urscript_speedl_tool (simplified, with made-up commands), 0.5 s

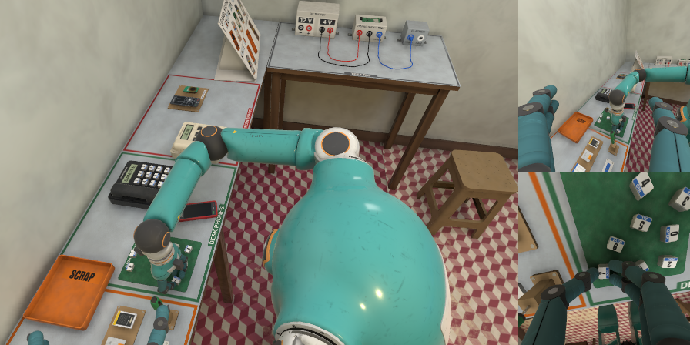R -221 855 336, 1 100 0, 33 0 95, 13, tips 0 -16 146, 12 15 147, -12 15 147. L -199 458 110, -31 17 93, 95 14 29, 126, tips 0 75 145, 12 -74 147, -12 -74 147. Base. Camera 879, 0 77 64, 100 0 0

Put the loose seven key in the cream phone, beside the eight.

right: speedl(in_tool([0.009, 0.036, -0.049, 0.00, 0.00, 0.10]), a=5)
right: rq_move(255)
right: set_thumb([0.000, 0.005, -0.005])
right: set_index([0.000, -0.005, -0.002])
right: set_middle([0.000, -0.003, -0.002])
left: speedl(in_tool([0.000, 0.000, 0.000, 0.00, 0.00, 0.00]), a=5)
left: rq_move(0)
left: set_thumb([0.000, 0.000, 0.000])
left: set_index([0.000, 0.000, 0.000])
left: set_middle([0.000, 0.000, 0.000])
set_base([0.000, 0.000, 0.000])
